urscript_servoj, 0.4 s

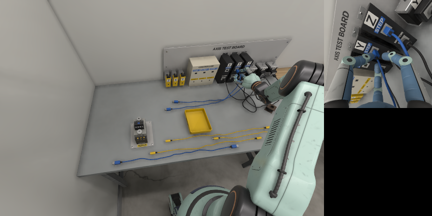R joints 42 57 82 124 53 34, 655 -391 968, 96 1 -27, -27 1 -96, 23, tips 0 -19 146, 17 9 146, -17 9 146. Torso joints 299. Base. Head -8 54. Camera 43 200 1542, 58 -8 -81, -14 -99 0
servoj([0.7282, 0.9936, 1.4349, 2.1669, 0.9242, 0.5939])
rq_move(214)
set_thumb([0.000, -0.019, 0.146])
set_index([0.017, 0.009, 0.146])
set_middle([-0.017, 0.009, 0.146])
set_torso([0.299])
set_base([0.000, 0.000, 0.0000])
set_head([-0.1400, 0.9402])

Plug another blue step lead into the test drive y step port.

servoj([0.7279, 0.9938, 1.4339, 2.1651, 0.9233, 0.5961])
rq_move(234)
set_thumb([0.000, -0.013, 0.146])
set_index([0.011, 0.006, 0.146])
set_middle([-0.012, 0.006, 0.146])
set_base([0.000, 0.000, 0.0002])
